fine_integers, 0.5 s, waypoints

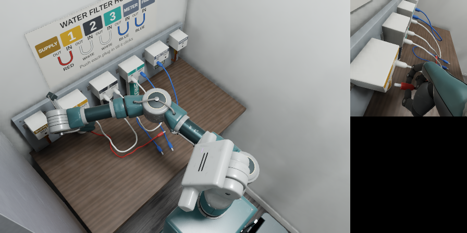R 644 58 957, 36 11 -93, -15 -97 -18, 2, tips 17 34 106, 23 57 108, 6 46 62, -10 44 56, -22 42 51. Base. Camera 29 258 1916, 34 -45 -83, -71 -70 9
64411,5765,95748,-29338,2783,-5344,221,1729,3428,10607,2322,5722,10785,618,4576,6210,-980,4361,5581,-2226,4152,5085,0,0,0

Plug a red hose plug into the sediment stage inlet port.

64884,5770,95654,-29311,2908,-5255,0,2129,4535,10039,2079,4465,9975,620,4576,6130,-1005,4405,5502,-2155,4193,5046,7,2,1
